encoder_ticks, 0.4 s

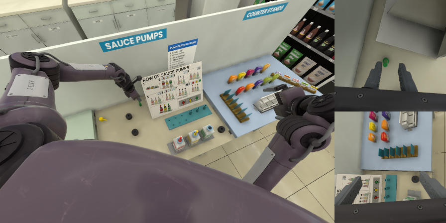R joints 6 -2 9 135 18 -101 23, 495 -289 1191, 64 0 -77, -58 -65 -49, 110. L joints 78 54 -118 72 -38 8 74, 540 372 889, 19 -16 -97, -63 -78 0, 31. Torso joints 887. Base. Camera 121 22 1581, 47 15 -87, 31 -95 0
2118,2024,2151,3582,2248,895,2313,110,2935,2662,709,2867,1614,2142,2887,31,887,0,0,2048

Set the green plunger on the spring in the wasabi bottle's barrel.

2117,2024,2151,3583,2248,895,2313,110,2918,2642,714,2832,1624,2147,2898,31,887,0,0,2048
